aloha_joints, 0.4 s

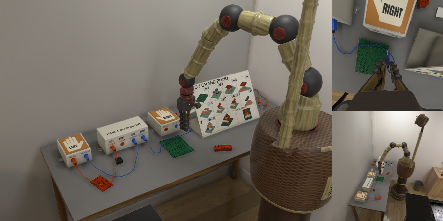R joints -12 31 47 76 0 26 7, 586 121 94, 0 0 -100, 10 -100 0, 12. Torso joints 400. Base. Camera -597 1283 1207, 64 -56 -52, -66 -75 0
[-0.214, 0.541, 0.822, 1.323, -0.005, 0.446, 0.119, 0.09, 0.400, 0.000, 0.000, 0.000]

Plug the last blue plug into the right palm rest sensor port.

[-0.207, 0.620, 0.826, 1.251, -0.073, 0.383, 0.441, 0.00, 0.400, 0.000, 0.000, -0.001]
